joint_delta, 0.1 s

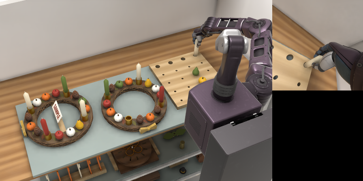R joints 98 44 -124 71 -106 37 -127, 642 -301 972, 0 0 -100, 99 -17 0, 15, tips 13 25 104, 20 52 105, 6 53 104, -8 34 53, -18 33 48. Torso joints 721. Base. Camera -514 516 2074, 64 -27 -72, -40 -92 -1

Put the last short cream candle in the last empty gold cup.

R543515510532522537473486t501512497i499494498m500496498r500500498l500500498 B500500500
